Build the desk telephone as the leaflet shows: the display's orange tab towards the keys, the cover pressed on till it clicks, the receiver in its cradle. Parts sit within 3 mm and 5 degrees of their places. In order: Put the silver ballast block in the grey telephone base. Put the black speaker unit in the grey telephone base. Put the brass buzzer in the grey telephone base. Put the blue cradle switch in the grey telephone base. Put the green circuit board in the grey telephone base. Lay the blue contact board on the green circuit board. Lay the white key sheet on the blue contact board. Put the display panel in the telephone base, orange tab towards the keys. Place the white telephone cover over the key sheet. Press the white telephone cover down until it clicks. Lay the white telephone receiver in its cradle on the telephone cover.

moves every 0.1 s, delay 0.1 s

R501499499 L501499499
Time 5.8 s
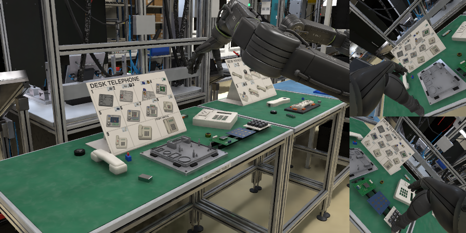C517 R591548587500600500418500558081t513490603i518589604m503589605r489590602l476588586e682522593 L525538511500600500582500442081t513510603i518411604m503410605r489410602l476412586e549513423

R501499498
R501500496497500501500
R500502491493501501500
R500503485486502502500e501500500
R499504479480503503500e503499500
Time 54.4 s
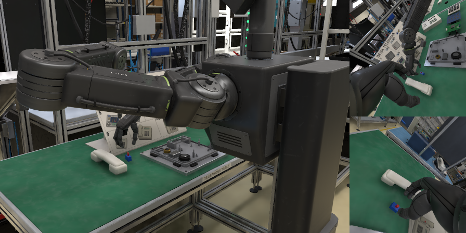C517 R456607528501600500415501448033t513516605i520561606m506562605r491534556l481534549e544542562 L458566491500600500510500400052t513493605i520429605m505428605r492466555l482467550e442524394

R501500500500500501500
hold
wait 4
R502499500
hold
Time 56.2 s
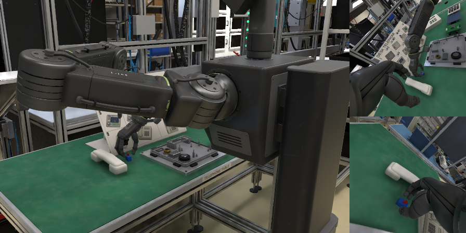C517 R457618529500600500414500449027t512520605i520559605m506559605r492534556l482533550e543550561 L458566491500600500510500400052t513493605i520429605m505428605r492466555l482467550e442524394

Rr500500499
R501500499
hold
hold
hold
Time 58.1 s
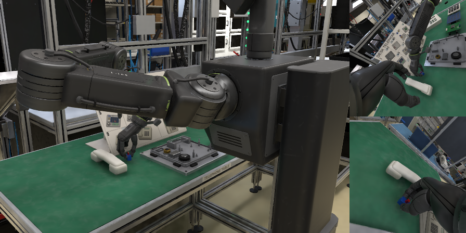C517 R457617529500600500414500449009t513529605i520551605m506550606r492533554l482533549e543548562 L458566491500600500510500400052t513493605i520429605m505428605r492466555l482467550e442524394

R502478500m499490496r500500498
R502480500t501516494r500500498l500500498
R502484500
R501489500r500500498l500500498
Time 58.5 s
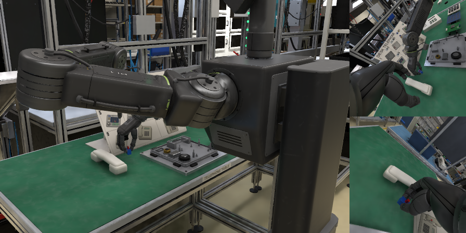C517 R457611529500600500414500449009t513529605i520551605m506549606r492533551l483533546e544544562 L458566491500600500510500400052t513493605i520429605m505428605r492466555l482467550e442523394

hold
Rr500500498l500501498
hold
hold
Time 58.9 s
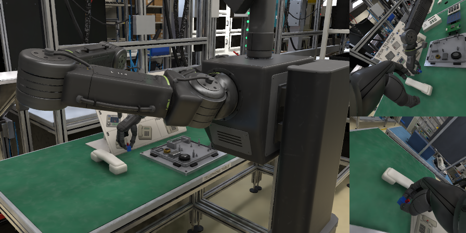C517 R457609529500600500414500449009t513529605i520551605m506549606r492533549l482533544e544544562 L458566491500600500510500400052t513493605i520429605m505428605r492466555l482467550e442523394

R504499501500503500500
R508498502500507500500r500501499l500501499
R515497506500516500500
R522495508500526500500
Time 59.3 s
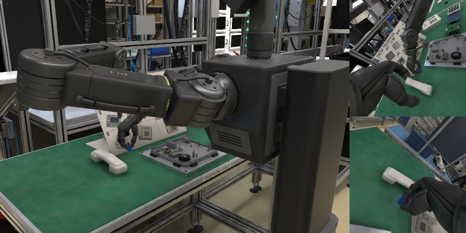C517 R458609529500600500412500453009t513529605i520551605m506549606r492534548l482534543e545543563 L457566491500600500510500400052t513493605i520429605m505428605r492466555l482467550e442523394

R530494511500535500500
R536493513500542500500t500515495i499493497m499490495r500501499
R539491514500547500500
R539491515500550501500e525501511
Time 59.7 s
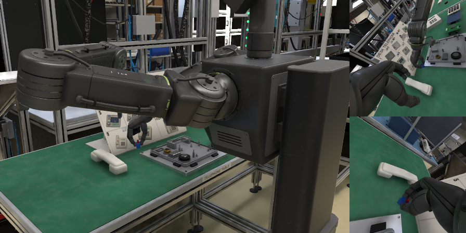C517 R469607533501600500400501496009t513528605i520551605m506549606r492535547l482535543e554535568 L458566491500600500510500400052t513493605i520429605m505428605r492466555l482467550e442523394

R538491516500550501500e521503509
R537493516500549501500i499494498r499501500e513503505
R533497514501543501500
R529504511501536500500e500501500
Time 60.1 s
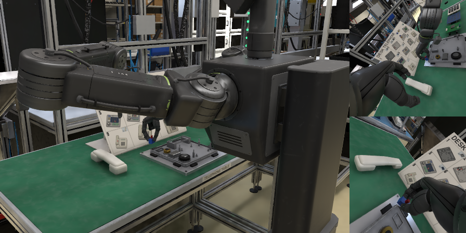C517 R480605538500600499412500548009t513528605i520550605m506549606r491536547l482535543e560536570 L458566491500600500510500400052t513493605i520429605m505428605r492466555l482467550e442523394

R521511507501526500500e493499497
R513516504501516499500e493501498
R507515503e494505498
R503512501e496506499
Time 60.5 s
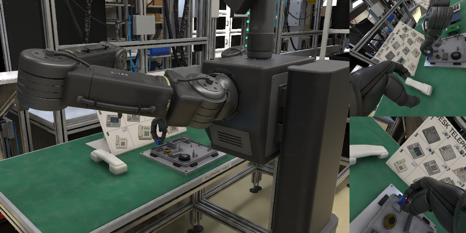C517 R485609540500600500425500566009t513528605i520550605m506549606r491536547l482535543e558537570 L458566491500600500510500400052t513493605i520429605m505428605r492466555l482467550e442524394

Re497504499
R502503500
hold
hold
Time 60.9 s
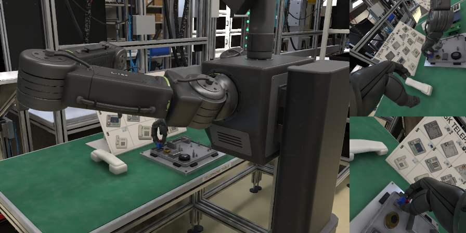C517 R486611541501600500426500567009t513528605i520550605m506549606r491536547l482535543e558538569 L458566491500600500510500400052t513493605i520429605m505428605r492466555l482467550e442524394

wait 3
R501500500
R500502500
R500505500
R500508499
R501509499
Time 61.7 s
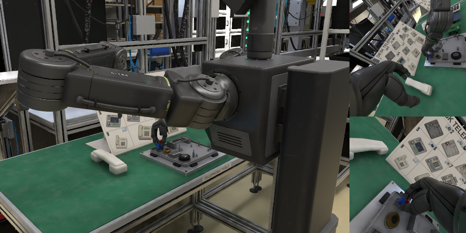C517 R485612541501600500426500567009t513528605i520550605m506549606r491536547l482535543e557539569 L458566491500600500510500400052t513493605i520429605m505428605r492466555l482467550e442524394

R501507499
R501504500
hold
hold
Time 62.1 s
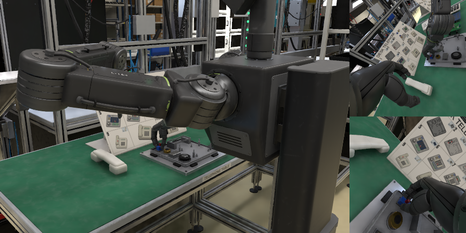C517 R485614540501600500426500567009t512528605i520550605m506549606r491536547l482535543e557540569 L458566491500600500510500400052t513493605i520429605m505428605r492466555l482467550e442524394

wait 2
Rt501508498i500497500m499495498
Rt500501500i500500501m500500501
R502499500t500499500i500501500m500501500
R502498500t500499500i500502500m500502500
R501496500t500498499i500502499m500502499
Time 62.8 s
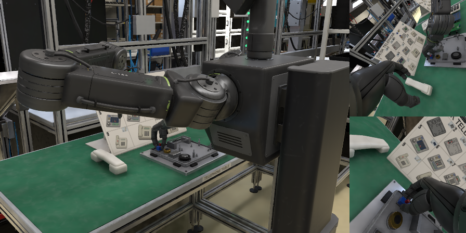C517 R485614540501600500426500567012t513527605i520551606m506550607r491536547l482535543e557540569 L458566491500600500510500400052t513493605i520429605m505428605r492466555l482467550e442524394

R501493500t500498499i500503499m500503499
R501488500t500495500i500506500m500507500r500500502l500500502
R501485499t500496500i500504500m499506499r500499503l500499503e502488501
R501483499i500502501m499503500r500498506l501497504
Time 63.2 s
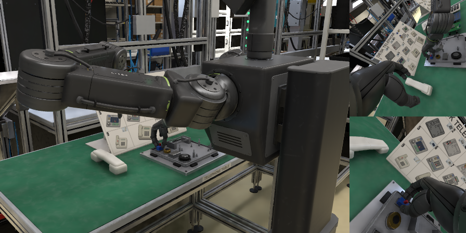C517 R485612541500600500426500567018t512524604i520555605m506554606r491536547l482535543e558539569 L458566491500600500510500400052t513493605i520429605m505428605r492466555l482467550e442524394

R501484499l501499504
R501486500r500500503l500500503
R501490500r500500502l500500502
Rr500500502
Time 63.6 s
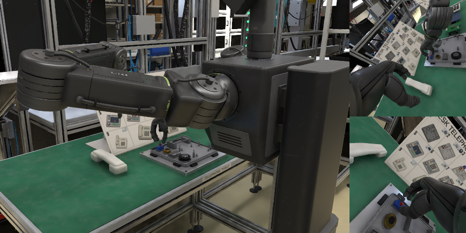C517 R485607540501600500426500567023t512521604i520557606m505557606r491534553l482533548e558536569 L458566491500600500510500400052t513493605i520429605m505428605r492466555l482467550e442524394

hold
Rl501500501
hold
hold
R504498503499499500500
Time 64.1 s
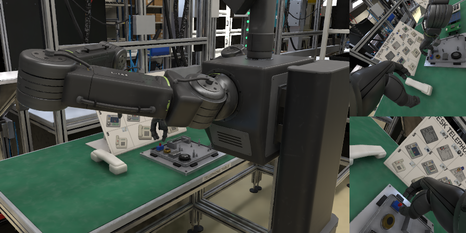C517 R485606541501600500426500567023t512521604i520557606m505557606r491534555l482533550e558535569 L458566491500600500510500400052t513493605i520429605m505428605r492466555l482467550e442524394

R506497508499498500500
R513495519500496501500
R519493530500494501500e538494510
R527491543500491500500e552490511
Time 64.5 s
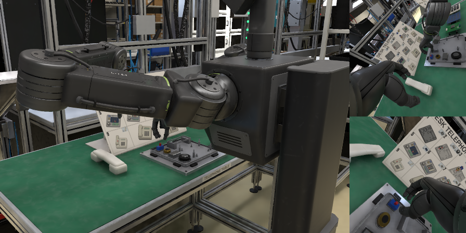C517 R488605545500600500423500564023t512521604i520557606m505557606r491534555l482533550e565534572 L457566491500600500510500400052t513493605i520429605m505428605r492466555l482467550e442524394

R532488553500489500500e563489509
R536486560500488500500e570490506
R538486563500488500500e569493501
R538485564500488500500e565494497
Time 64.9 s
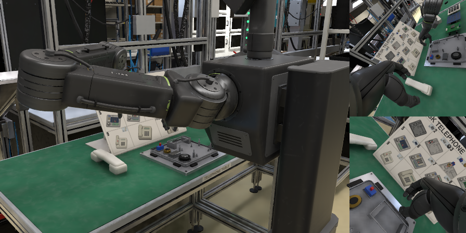C517 R497601561500600500417500555023t512521604i520557606m505557606r491534555l482533550e581531574 L458566491500600500510500400052t513493605i520429605m505428605r492466555l482467550e442524394

R538485563500487500500
R538485563500487501500e551506492
R537485562500488501500
R534487556501489501500 L501499499
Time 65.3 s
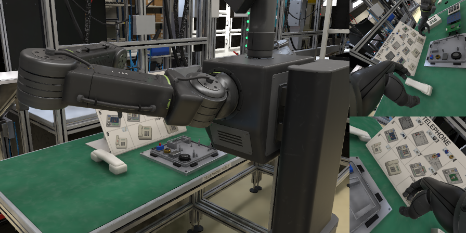C517 R511596584500600499409501541023t512521604i520557606m505557606r491534555l482533550e605531572 L458566491500600500510500400052t513493605i520429605m505428605r492466555l482467550e442523394

R528489547501490500500
R521492533501493500500
R513494521501495500500
R507496511
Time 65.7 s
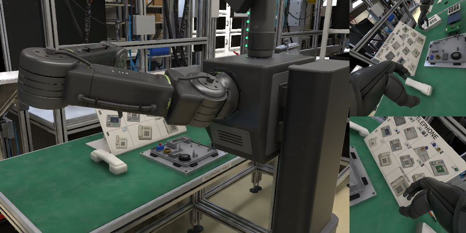C517 R518594597500600500406500533023t512521604i520557606m505557606r491534555l482533550e611533570 L458566491500600500510500400052t513493605i520429605m505428605r492466555l482467550e442523394

hold
hold
hold
hold
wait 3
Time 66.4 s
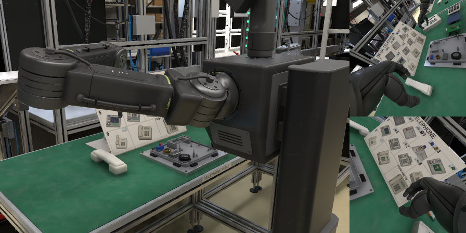C517 R519593599500600500405500532023t512521604i520557606m505557606r491534555l482533550e611533570 L458566491500600500510500400052t513493605i520429605m505428605r492466555l482467550e442523394

R500500498
hold
hold
R500499499
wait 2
B498498500
B494491500
B488481500
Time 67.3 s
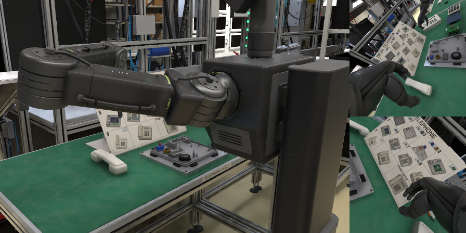C517 R519593599500600500405500532023t512521604i520557606m505557606r491534555l482533550e613533570 L458566491500600500510500400052t513493605i520429605m505428605r492466555l482467550e444523395

B481471500
B475462500
B471455500
B467450500
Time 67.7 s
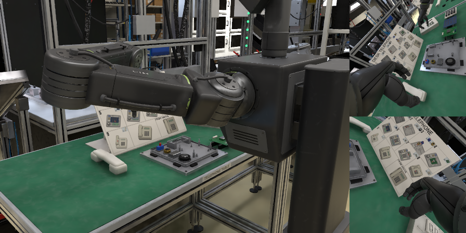C517 R535593602500600500405500532023t512521604i520557606m505557606r491534555l482533550e631533574 L474566495500600500510500400052t513493605i520429605m505428605r492466555l482467550e462523399

B465447500
B465446500
B466447500
B467450501
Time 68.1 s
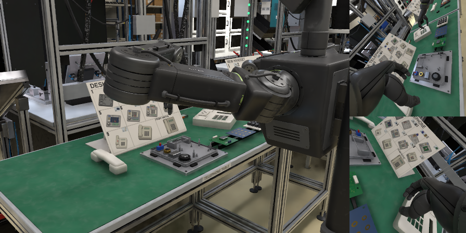C517 R562593609500600500405500532023t512521604i520557606m505557606r491534555l482533550e657533581 L501565501500600500510500400052t513493605i520429605m505428605r492466555l482467550e489523405

B470455501
B475461500
B480470500
B486479500
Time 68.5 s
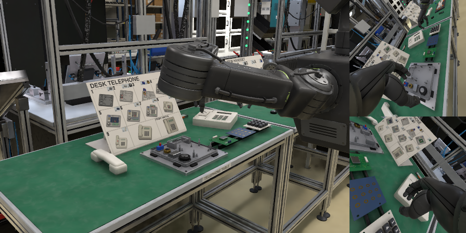C517 R585593614500600500405500532023t512521604i520557606m505557606r491534555l482533550e677533586 L524565506500600500510500401052t513493605i520429605m505428605r492466555l482467550e509523410

B493489500
hold
hold
hold
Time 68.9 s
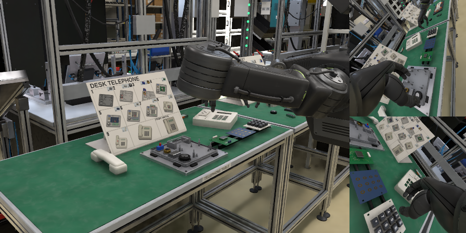C517 R589593615500600500405500532023t512521604i520557606m505557606r491534555l482533550e680533586 L528565507500600500510500401052t513493605i520429605m505428605r492466555l482467550e512523410

hold
hold
hold
hold
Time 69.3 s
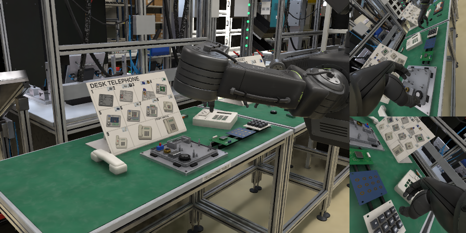C517 R589593615500600500405500532023t512521604i520557606m505557606r491534555l482533550e680533586 L528565507500600500510500401052t513493605i520429605m505428605r492466555l482467550e512523410

hold
L501502503500499500500t500497500i499504500m500503500
L504505508500497500500t500495500i499505500m500505500
L509512520500493500500i500505500
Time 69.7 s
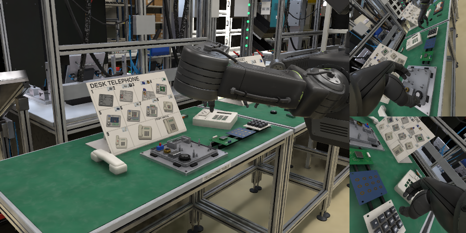C517 R588593615500600500405500532023t512521604i520557606m505557606r491534555l482533550e680533586 L527566507500600500510500401051t513493605i520429605m505429605r492466555l482467550e512523411

L513520532500489500500t499495500i500504500m500505500
L518529546500485500500t500498500i500501500m500501500
L521535556501482500500t500492499i500504499m500504499r500500499l500500499
L525538562501480500500t500499500i500501500m500501500r500501500l501500500e496498591
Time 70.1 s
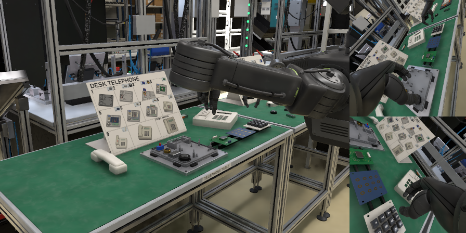C517 R588593615500600500405500532023t512521604i520557606m505557606r491534555l482533550e680533586 L531571516500600499521499402040t513487605i520435605m505434605r492466555l482467550e509521423

L526539564502478501500t500493499i500504500m500504500r500500499l500500499e504505596
L527540565502478501500t500502501i500499501m500499501r500500501l500500501e512512596
L527541565502478501500t500502500i500499500e520521594
L526541565502478500500e527525588
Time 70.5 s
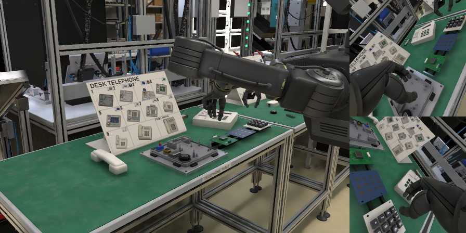C517 R589593615500600500405500532023t512521604i520557606m505557606r491534555l482533550e680533586 L539586539500600498545498411034t513484604i520437605m505436605r492466555l482467550e511523460

L526540564502478500500
L524536558502480500500
L521531550502483501500
L515523536501487501500
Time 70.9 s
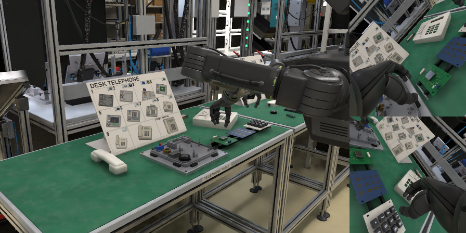C517 R589593615500600500405500532023t512521604i520557606m505557606r491534555l482533550e681533586 L547598560501600499565499424038t513486604i520436605m505435605r492466556l482467551e522532484

L510515523501492501500
L505507511
L502503504501498500500
hold
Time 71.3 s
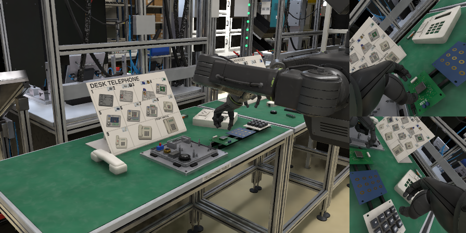C517 R589593615500600500405500532023t512521604i520557606m505557606r491534555l482533550e680533586 L550604568500600499572499430038t513486604i520436605m505435605r492466556l482467551e527536491

hold
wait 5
L499499498
hold
hold
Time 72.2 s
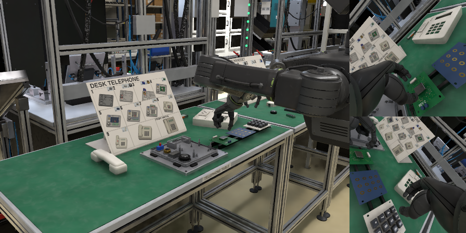C517 R589593615500600500405500532023t512521604i520557606m505557606r491534555l482533550e680533586 L550604568500600500572500431038t513486604i520436605m505435605r492466556l482467551e527536491

hold
L500502498t500497500i500502500m500503500
L500506498t500495500r500500499l500500499
L501514498t500498500m500502500
L501521498t500495499i500502500m500502499e504512505
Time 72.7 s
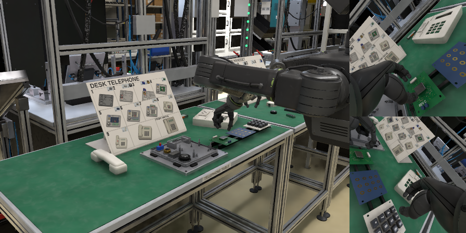C517 R589593615500600500405500532023t512521604i520557606m505557606r491534555l482533550e680533586 L550605568500600500572500431033t513483604i520437605m505438605r492466555l482467550e527537491

L501524499t500501500i500501500m501500500e505513505
L501523499m501500500e505512505
L500518498m500499500r500500501
L500512498
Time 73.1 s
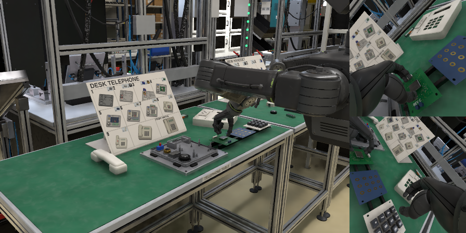C517 R589593615500600500405500532023t512521604i520557606m505557606r491534555l482533550e680533586 L550611568500600499572499431032t513482604i520438605m506438605r492466555l482467550e528540492

hold
hold
hold
hold
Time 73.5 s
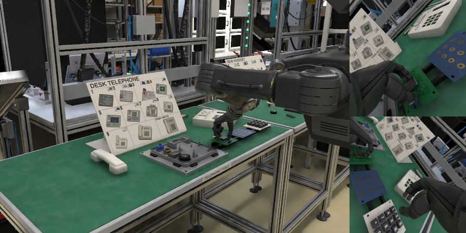C517 R589593615500600500405500532023t512521604i520557606m505557606r491534555l482533550e680532586 L550615568500600500572500431033t513483604i520438605m505437605r492466556l482467550e528542492

hold
Lt500495500i500504500m500504500
hold
Li500504500m500504500
Lt500496500i500504500m500504500
Lt500497500i500504500m500504500
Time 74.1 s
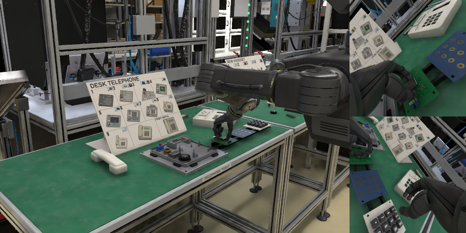C517 R589593615500600500405500532023t512521604i520557606m505557606r491534555l482533550e680532586 L550615568500600500572500431025t513479604i520442605m505441605r492466556l482467550e528542492

Lt500496500i500505500m500504500
Lt500499500i500503500m500504500
Lt499500500i500501500m500500501
Lt500493498i499503499m500502499r500500499
Lt501485496i499506498m500505498r500500497l501500498
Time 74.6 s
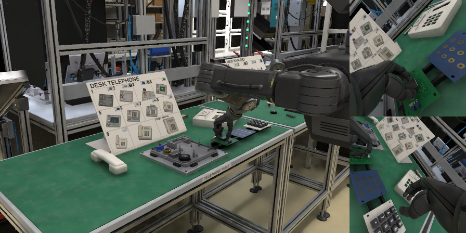C517 R589593615500600500405500532023t512521604i520557606m505557606r491534555l482533550e680532586 L550615568500600500572500431020t513478605i520446606m505445606r492466556l482467550e528542492

Lt502481494i499508497m500508496
hold
L500498499i499509497m499509496r500500498l500500498
L500496499m499508497r500500498
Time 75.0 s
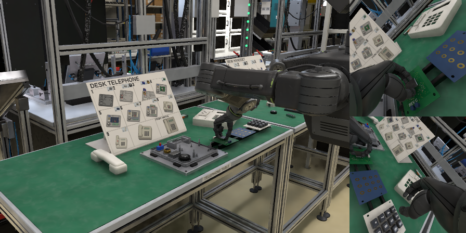C517 R589593615500600500405500532023t512521604i520557606m505557606r491534555l482533550e680532586 L550615568500600500572500431017t512475604i520446605m506446605r492466553l482467547e528542492

L500492499r500500498l500500498
L500487498r500500498l501499498
L501482498
L501479498r500500498l500499498
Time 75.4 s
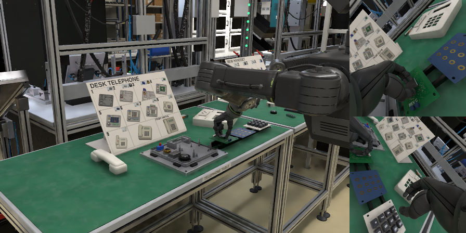C517 R589593615500600500405500532023t512521604i520557606m505557606r491534555l482533550e680532586 L550611568500600500572500431017t512475604i520446605m505446605r492466550l483466545e528540492

L500479499
L500482499
L500486498r500499498l500499499
hold
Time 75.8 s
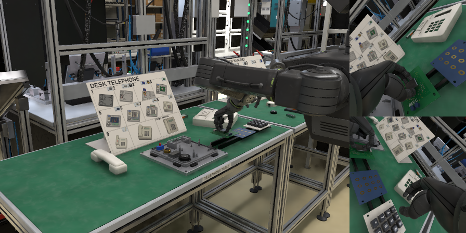C517 R589593615500600500405500532023t512521604i520557606m505557606r491534555l482533550e680532586 L550606568500600500572500431017t512475604i520446605m505446605r492466549l482465544e527537491

hold
hold
L500499499t503483495r499499499
hold
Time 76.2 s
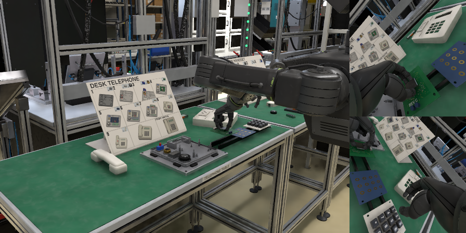C517 R589593615500600500405500532023t512521604i520557606m505557606r491534555l482533550e680532586 L550605568500600500572500431017t513475604i520446605m505446605r492465547l482465543e527536491

R500499498
R498501495499502501500 L500497498
R495504491499504502500 L498494496
R489510481497509504500 L492490492
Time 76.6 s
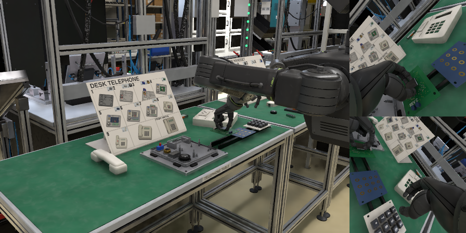C517 R588594614499600499406499534023t512521604i520557606m505557606r491534555l482533550e680533586 L550604568500600500572500431017t513476604i520446605m505446605r491465547l482465543e526536490

R483517471495514507500 L485488486e488489485
R476524459493520511500 L474489476e482486477
R471529451492523513500 L464492467500499499500e478478468
R470528450493523515500 L456497459e474480459
